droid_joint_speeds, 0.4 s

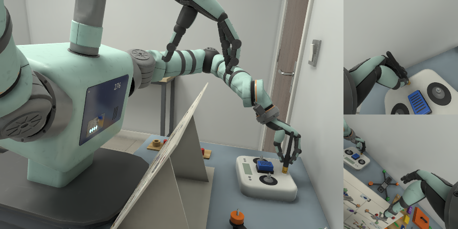R joints 148 74 -78 127 -105 112 -131, 357 -112 357, -8 0 -100, 100 0 -8, 81, tips 13 -10 103, 18 89 104, 3 90 105. L joints 84 75 -76 116 69 -60 109, 567 184 76, 5 -36 -93, -99 -17 1, 7, tips 13 -30 104, 21 -49 106, 5 -49 105. Torso joints 165. Base. Camera 428 -504 402, -25 91 -32, 96 28 4

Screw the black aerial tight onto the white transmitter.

[-0.01, -0.01, 0.00, 0.00, 0.00, -0.01, 0.01, 0.00, 0.000, 0.000, 0.000, 0.000, 0.000, 0.000, 0.000, 0.000, 0.000, -0.15, -0.11, 0.22, -0.76, 2.02, 0.41, -3.43, 1.00, 0.000, 0.000, 0.000, 0.000, 0.003, -0.001, 0.000, 0.000, 0.000, 0.002, 0.000, 0.000, 0.000]
